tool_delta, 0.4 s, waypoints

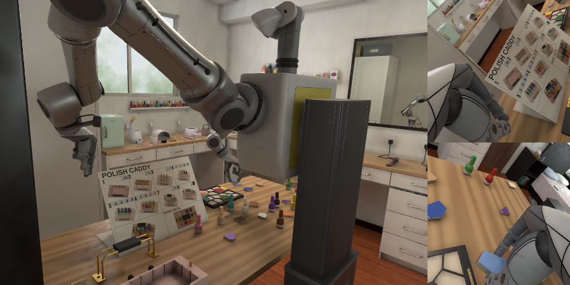R 125 466 1413, 3 100 -1, 100 -3 -2, 15, tips 15 28 134, 16 69 135, 7 49 68, -11 46 61. L -356 249 792, 0 100 3, 6 3 -100, 0, tips 17 -41 133, 20 -54 135, 7 -47 74, -11 -44 65. Base. Camera 579, 1 19 98, 100 -3 0

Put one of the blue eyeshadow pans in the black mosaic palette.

R529481563501501500485t500514497i502487496m500500500r500500500 L500500500500500500500t501496499i499497500m500500500r500500500 B500500500
